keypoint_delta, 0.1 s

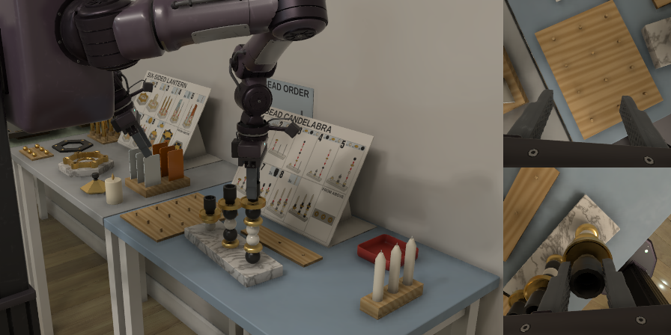R 4 501 1238, 0 100 0, -16 0 -99, 31. L -285 512 1567, 44 90 7, 16 0 -99, 70. Base. Camera 709, 0 34 94, 100 0 0

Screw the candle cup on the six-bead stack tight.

R500499500516501482484501516 L500500500500500500500500500 B500500500
